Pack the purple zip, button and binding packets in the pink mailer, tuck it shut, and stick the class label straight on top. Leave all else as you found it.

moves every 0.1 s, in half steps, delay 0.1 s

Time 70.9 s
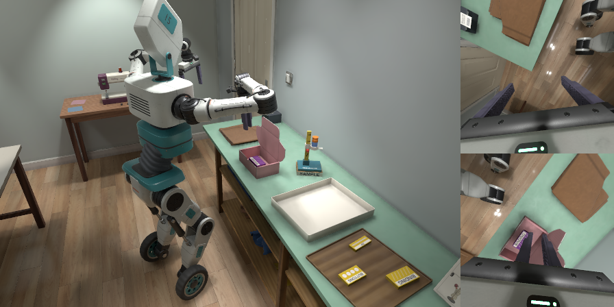C530 R517681628510599512564484575024e530615550 L442656728510599512437515423128e360610729

B493500426
B494501430
B494501434
L499500502 B494501438
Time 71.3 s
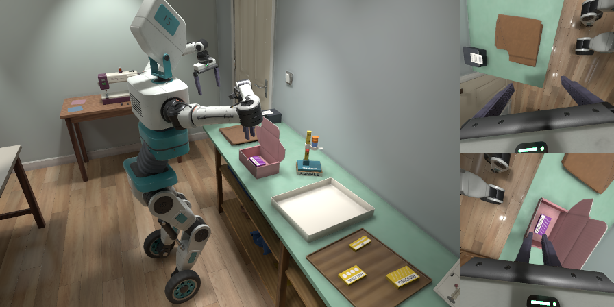C530 R518681600512599510579484559024e512615521 L467656715512599509422515439128e388610734

B495500443
B495500448
R501500503 B496500454
B496500460
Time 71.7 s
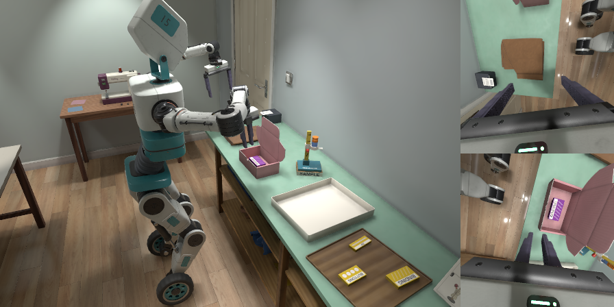C530 R514681580514599507588484545024e495615502 L483656701513599507413515453128e409610733

L499500502 B497500466
B497500472
B498500478
B499500485
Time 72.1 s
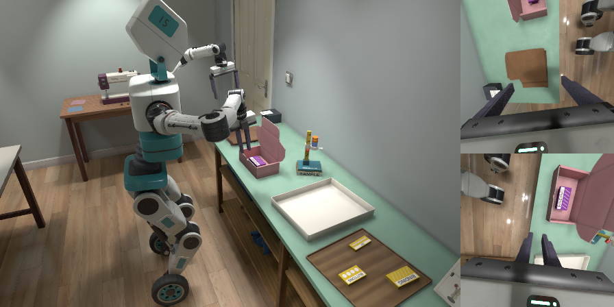C530 R510681568514599506592484536024e482615492 L491656693514599506409515462128e422610731

R501500503 L499500502 B499500492
hold
hold
hold
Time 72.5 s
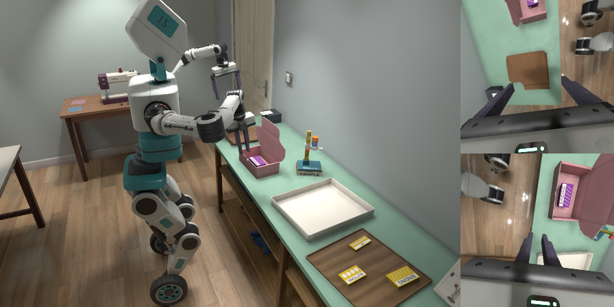C530 R509680566515599506593484534024e479615490 L493656691515599506408516464128e426610730

hold
R514500507 L510506489
R532500516 L520514476
R559502526500498500500 L539526459
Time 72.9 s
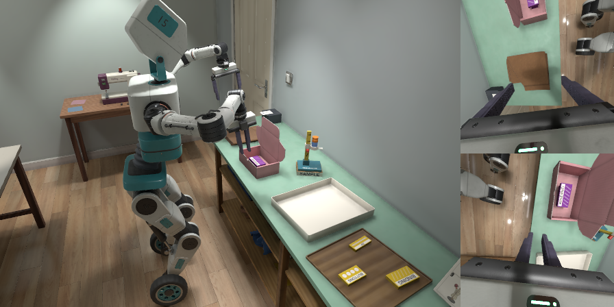C530 R512680567515599505593485534024e480615491 L494657689515599506408516464128e426610730

R579500533500496500500 L554534442500498500460
R592500539 L561538432500498500460
R596500541501496498500 L563540428500498500460
R597500544e536496568 L565540429500498500460e570500447
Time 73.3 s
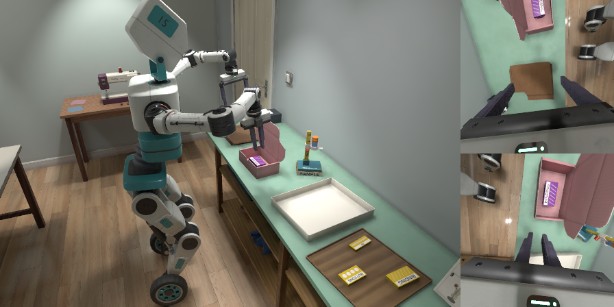C530 R526681574514599505592485535024e487615501 L504663678514599506408515463125e439610723

R597500542501498498500 L565540429499498497460e565500442
R596500541501496498500 L565540429499498497460
R588500540 L565540429499500497460
R566500529 L562538430
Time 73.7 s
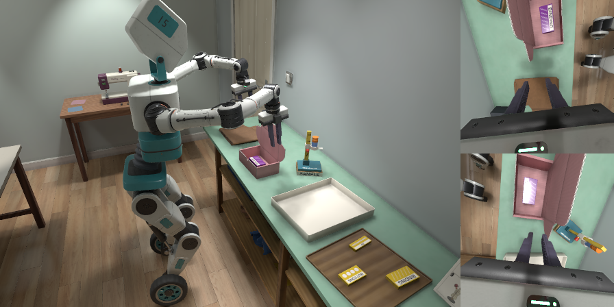C530 R550681584513599506591486538024e495615517 L520673660514599506409515462035e455611710

R542500518 L557534436501498498500
R523498509500498496500 L543526452
L530518470
L515508487
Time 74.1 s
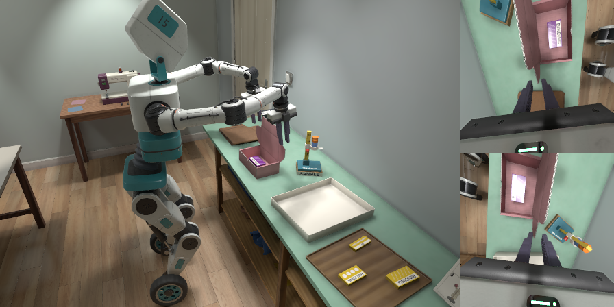C530 R558681588514599506591485539024e498616527 L531680648514599507409515461024e466615695

L504502497498500499500
hold
hold
hold
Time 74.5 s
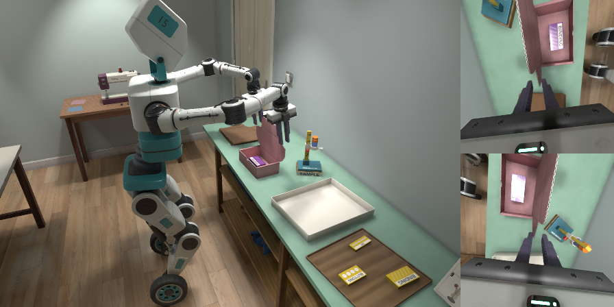C530 R558681588515599506591484539024e498616527 L532681647514599506409515461024e467616694

R500510500498502504500 L500508500499500502500
R498522499497502507500 L500520500497500505500
R498538499497502512500 L502538501495500511500e506514492
R499548497496502513500 L502548501494498513500
